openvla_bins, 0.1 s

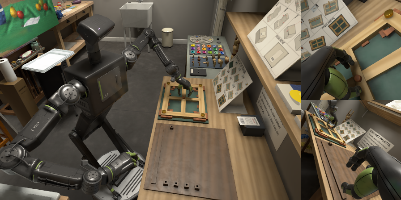R -92 294 888, 37 44 82, 57 -80 18, 36, tips 15 22 124, 24 72 125, 6 72 125, -10 40 66, -22 39 59. L 250 -41 1435, 3 80 59, -99 -7 14, 50, tips 15 -14 124, 24 -79 125, 7 -79 125, -10 -40 62, -21 -39 56. Base. Camera 926, -3 -79 -61

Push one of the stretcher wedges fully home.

128 128 128 128 128 128 95 128 128 128 128 128 128 128 128 128 128 128 128 128 128 128 127 122 118 128 128 128 135 128 128 128 128 128 128 128 128 128 128 128 129 128 128 129 128 128 128
